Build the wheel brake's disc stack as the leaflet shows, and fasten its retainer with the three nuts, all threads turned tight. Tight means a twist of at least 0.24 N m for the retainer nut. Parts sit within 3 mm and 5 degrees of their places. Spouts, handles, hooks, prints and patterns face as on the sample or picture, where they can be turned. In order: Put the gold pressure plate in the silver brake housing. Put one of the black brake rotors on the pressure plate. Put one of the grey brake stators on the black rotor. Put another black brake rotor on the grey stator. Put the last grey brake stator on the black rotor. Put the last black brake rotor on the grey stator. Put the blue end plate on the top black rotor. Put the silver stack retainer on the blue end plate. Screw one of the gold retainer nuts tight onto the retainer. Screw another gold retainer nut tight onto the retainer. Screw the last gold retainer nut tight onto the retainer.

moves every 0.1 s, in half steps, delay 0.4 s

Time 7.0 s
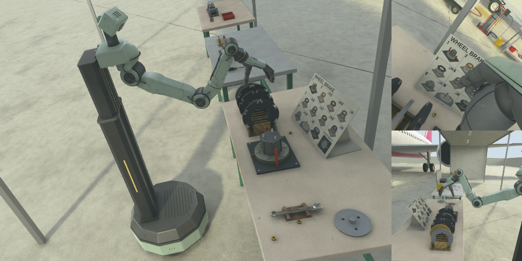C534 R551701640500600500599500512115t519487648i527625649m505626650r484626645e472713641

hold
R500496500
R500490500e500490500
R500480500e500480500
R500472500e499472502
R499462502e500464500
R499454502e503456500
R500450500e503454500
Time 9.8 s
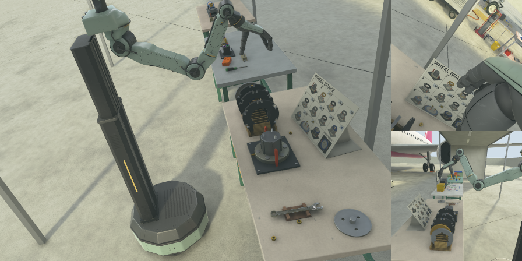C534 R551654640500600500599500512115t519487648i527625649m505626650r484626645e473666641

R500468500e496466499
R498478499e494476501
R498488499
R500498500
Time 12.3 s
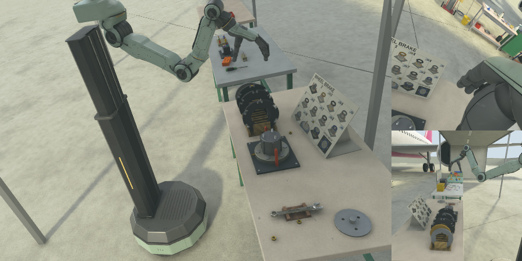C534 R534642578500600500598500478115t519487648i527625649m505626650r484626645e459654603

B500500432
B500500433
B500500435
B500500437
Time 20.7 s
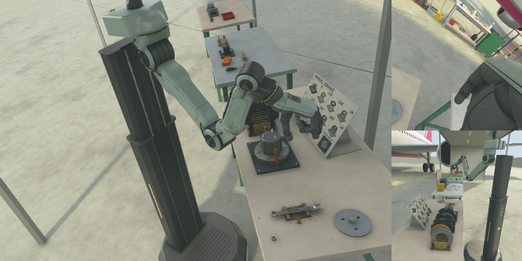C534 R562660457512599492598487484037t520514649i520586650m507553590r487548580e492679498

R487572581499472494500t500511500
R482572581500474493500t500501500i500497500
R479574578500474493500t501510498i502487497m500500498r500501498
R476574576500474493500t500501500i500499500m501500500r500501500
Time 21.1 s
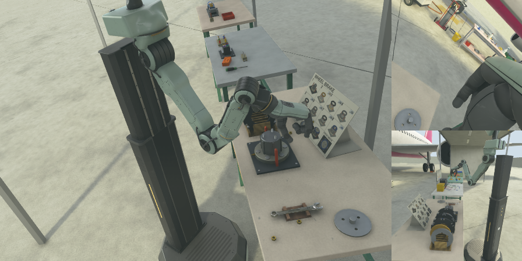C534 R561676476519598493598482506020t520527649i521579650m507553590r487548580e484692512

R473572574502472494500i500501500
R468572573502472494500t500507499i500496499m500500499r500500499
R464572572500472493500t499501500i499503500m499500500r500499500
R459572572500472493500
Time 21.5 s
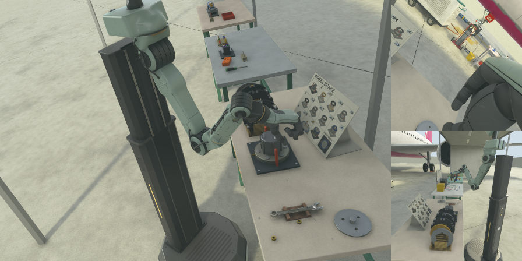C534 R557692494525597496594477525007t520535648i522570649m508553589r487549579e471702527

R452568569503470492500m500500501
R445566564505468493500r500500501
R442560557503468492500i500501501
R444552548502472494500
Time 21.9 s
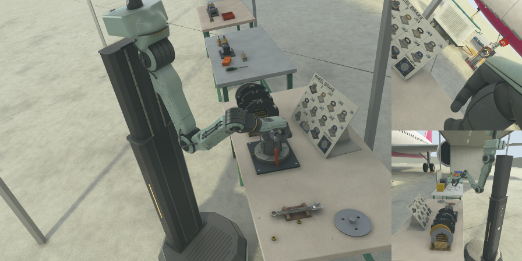C534 R550708510531595502585472545008t520537648i521574649m508553589r487548579e457708541

R456536535502478497500
R472522519503486500500
R487510508
hold
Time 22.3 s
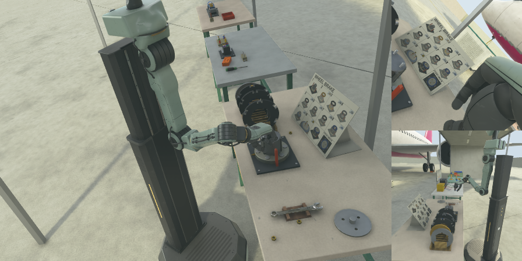C534 R537721524535593511571466562010t519535648i521577650m508553590r487548580e445710552

R501498498500500500500
hold
R500500500
R500500503499500502500
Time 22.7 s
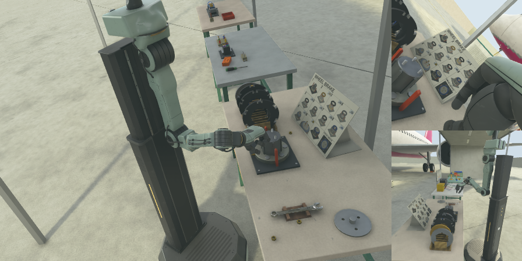C534 R534724527535593514566465566010t519535648i521577650m508553590r487548580e443710555

R502498514495496504500
R505494528491492506500
R509492550485488511500
R509494570478486514500
R509498577476486510500
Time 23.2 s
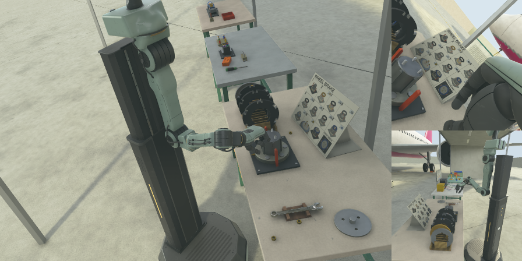C534 R534724527534593513566466567010t519535648i521577650m508553590r487548580e443710554

R509500577478486507500
R509502575480486503500
R507506573480486501500
R507508573481486499500
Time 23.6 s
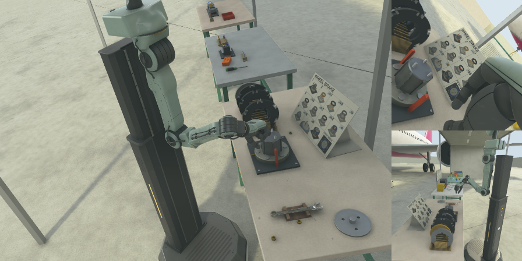C534 R535723539525597503562482576010t519535648i521577650m508553590r487548580e442710554

R507510573481486499500
R507512573481486496500
R509514575482486495500
R506514575483486493500
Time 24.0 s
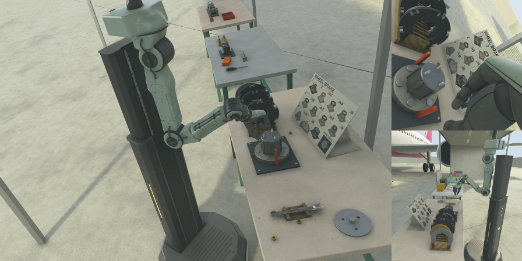C534 R537724555523597489554497584010t519535648i521577650m508553590r487548580e440710554

R506516575483484490500
R506518575481482489500
R505520577480482486500
R505520577481480482500
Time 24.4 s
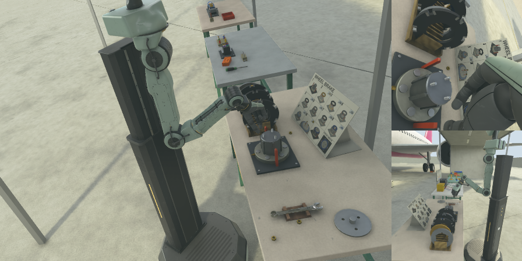C534 R539726569526594478546508588010t519535648i521577650m508553590r487548580e439710553

R502522570481478479500
R502520560482480480500
R500516542489484485500
R500510524495488489500
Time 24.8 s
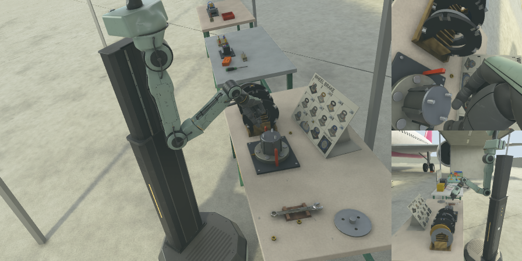C534 R541730587539586466535520592010t519535648i521577650m508553590r487548580e440710551

R500506510499494494500
R500502503500498497500
R500500500
hold
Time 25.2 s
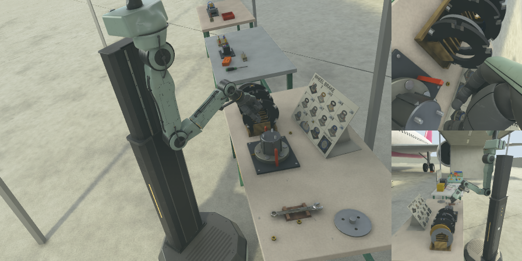C534 R542733598554576463526528593010t519535648i521577650m508553590r487548580e439709550

R500498500
R502492511502498501500
R502484526503496500500
R502474553504496501500
R503464576507494500500
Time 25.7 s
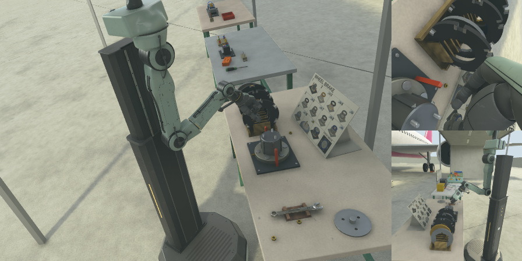C534 R542734599556574463525528593010t519535648i521577650m508553590r487548580e439709550

R504464591507492500500
R506470599507492500500
R505476601508492503500
R503480603508492503500
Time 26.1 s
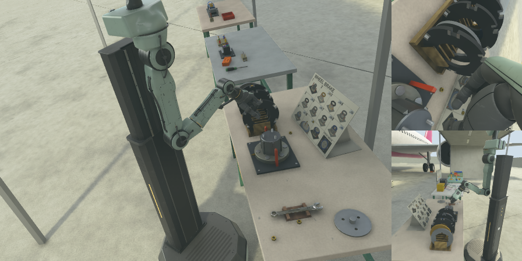C534 R543729608557575467522525594010t519535648i521577650m508553590r487548580e445710554

R505484604507492500500
R505488604507492500500
R505490604509492501500
R505494604509492501500
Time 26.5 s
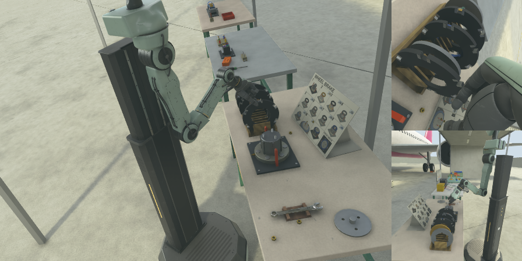C534 R544723630558577474516521596010t519535648i521577650m508553590r487548580e456708565

R505498604508492503500
R507498605508492503500
R505500607509492501500
R504504606509490501500
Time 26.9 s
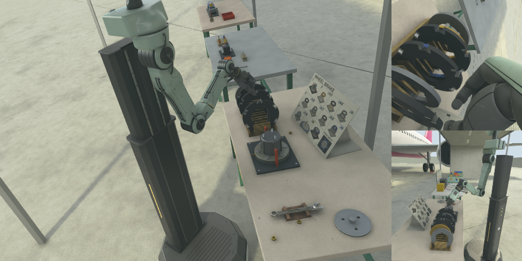C534 R545720654559579480511516598010t519535648i521577650m508553590r487548580e464705577

R505508604509490501500
R506508602509490501500
R506510599509490504500
R506512592509490504500
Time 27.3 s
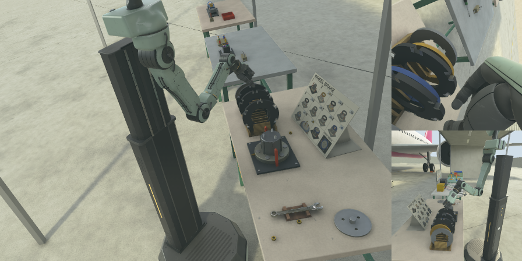C534 R546720678558580487505512599010t519535648i521577650m508553590r487548580e470699591

R505512569508492503500
R503508544506494502500
R502504521
hold
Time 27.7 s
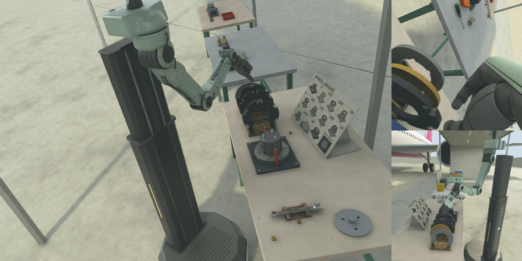C534 R547722700557582495498507600010t519535648i521577650m508553590r487548580e476690604

R500500497503500500500
hold
Rt500501500i500499499
R503508500t500502500i500496499r500500499
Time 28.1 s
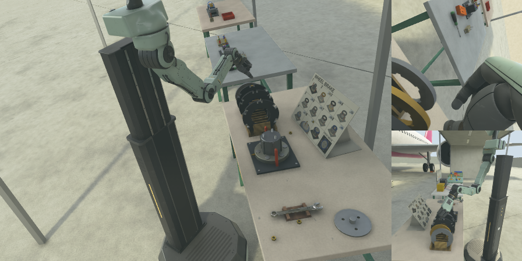C534 R548724709556583499495504600010t519535648i521577650m508553590r487548580e477687607

R501516498t501506499i501493498m500500497r500500497
R501530498t500499500i499501500m500499500r500501500
R501542498t500500501i500502501m500500501r500500501
R501548498t500498501
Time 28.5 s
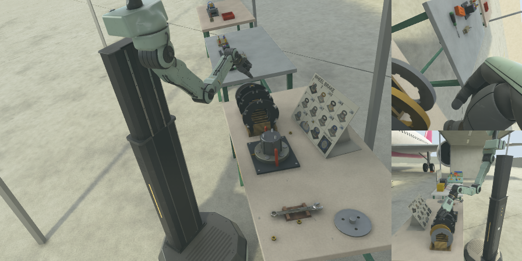C534 R548724709556583500495503600010t519535648i521576650m508553590r487548580e477688607

R501548498
R501542498
R500534497
R498530499
